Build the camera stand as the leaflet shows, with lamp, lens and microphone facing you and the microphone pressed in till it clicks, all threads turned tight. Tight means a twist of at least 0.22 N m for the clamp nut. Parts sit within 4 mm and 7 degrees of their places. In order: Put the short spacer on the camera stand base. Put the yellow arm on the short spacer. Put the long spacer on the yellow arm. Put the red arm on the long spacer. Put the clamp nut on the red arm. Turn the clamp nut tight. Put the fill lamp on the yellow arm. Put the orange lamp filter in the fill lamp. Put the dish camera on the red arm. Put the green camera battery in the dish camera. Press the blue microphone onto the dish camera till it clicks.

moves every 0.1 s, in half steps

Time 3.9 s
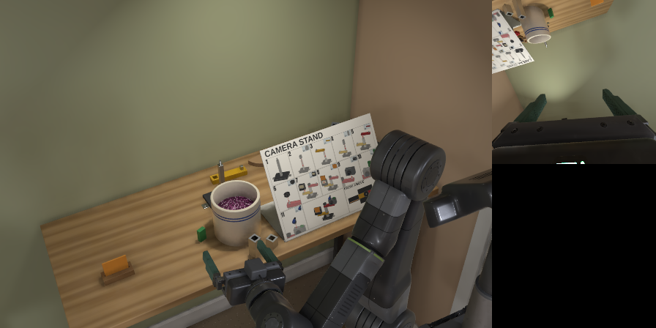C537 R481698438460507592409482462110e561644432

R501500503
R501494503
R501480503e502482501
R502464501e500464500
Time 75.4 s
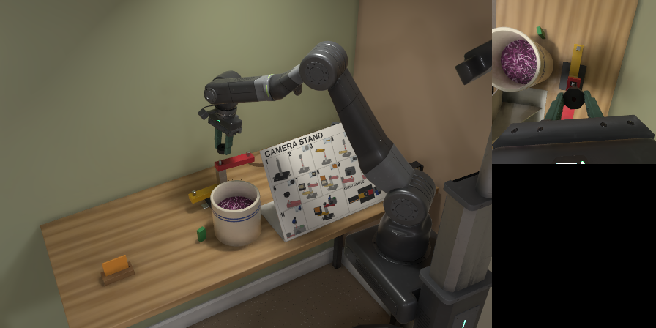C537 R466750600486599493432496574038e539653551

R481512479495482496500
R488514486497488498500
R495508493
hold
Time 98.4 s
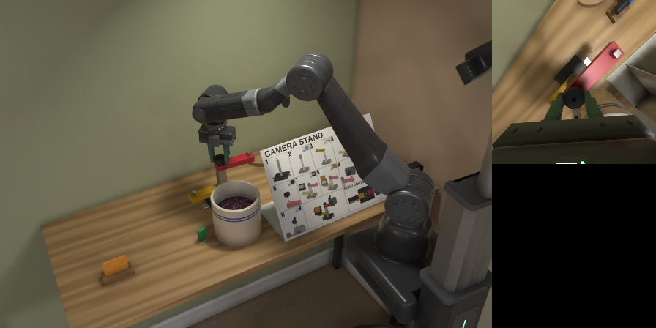C537 R463759598500600500594500465038e531659550

R500500500500606500500
R500500500500606500500
R500500500500606500500
R502500501500606500500
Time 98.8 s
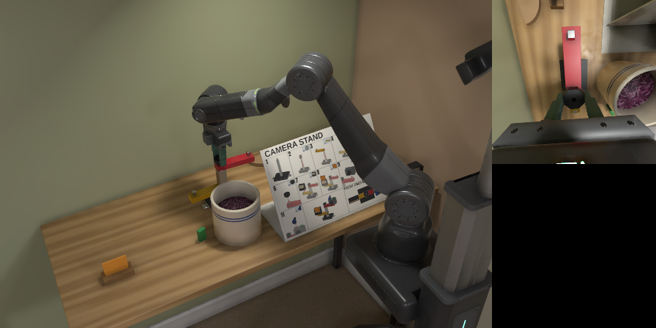C537 R463759598500600500550500413038e531659550

R503500500500606500500
R501500498500598500500
R501500498500562500500
hold
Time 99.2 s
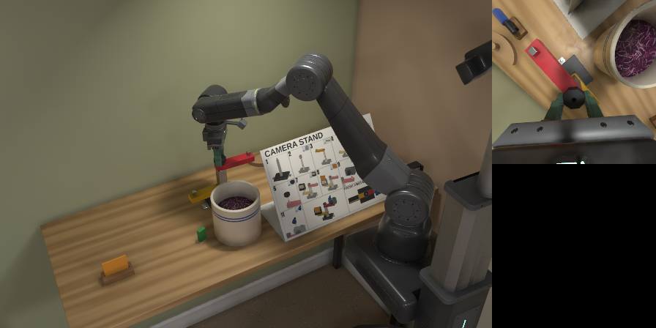C537 R463759598500600500486500401038e531659550

R501498498500504500500
hold
hold
R501498498500500500512
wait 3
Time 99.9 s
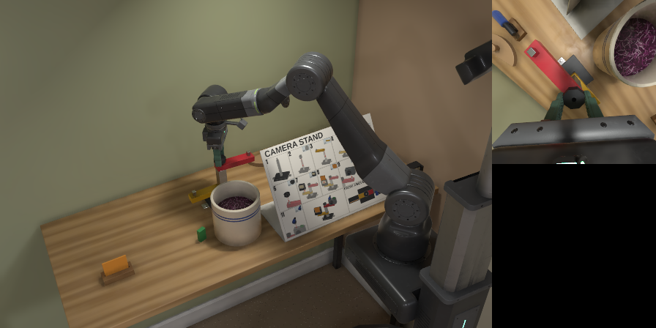C537 R463759598500600500485500401038e531659550

hold
hold
R504498501500492500500
R504498501500456500500
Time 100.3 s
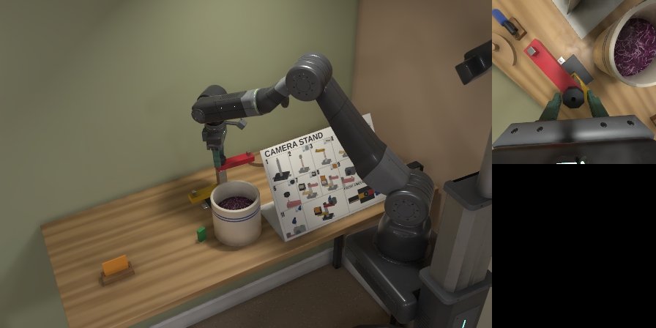C537 R462759598500600500486500401050e531659550

R503498500500418500500
R502498497500400500500
R502498497500396500500
R503498500500396500500
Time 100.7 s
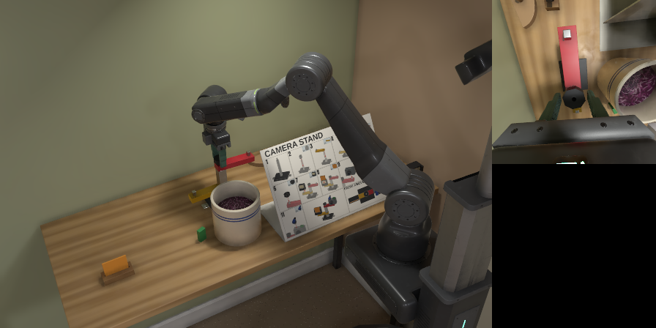C537 R463759598500600500553500415050e531659550

R503498500500396500500
R503498500500396500500
R503498500500396500500
R503498500500396500500
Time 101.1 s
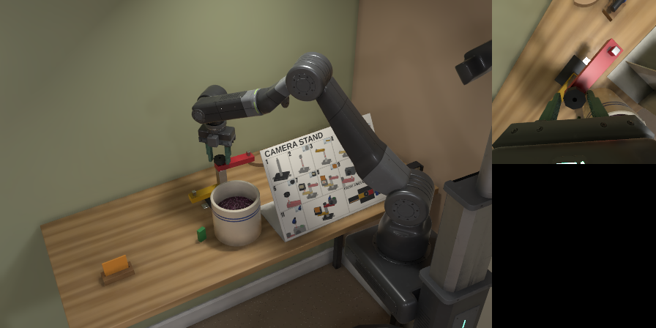C537 R463759598500600501598500478050e531659550

R503498500500396500500
R504498498500396500500
R504498498500396500500
R501498498500396500500
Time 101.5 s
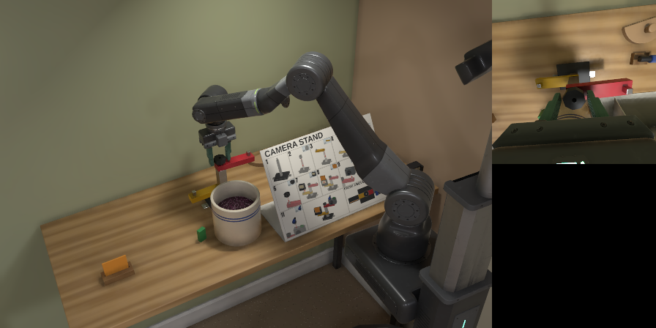C537 R463759598500600500584500554050e531659550

R501498498500396500500
R503498500500396500500
R503498500500396500500
R503498500500396500500
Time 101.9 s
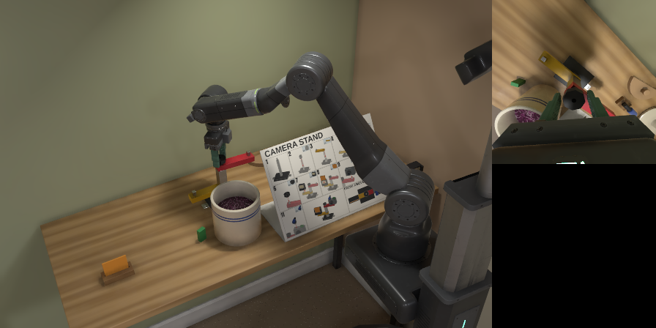C537 R463759598500600500531500595050e531659550

R502498497500396500500
R502498497500396500500
R503498500500396500500
R503498500500396500500
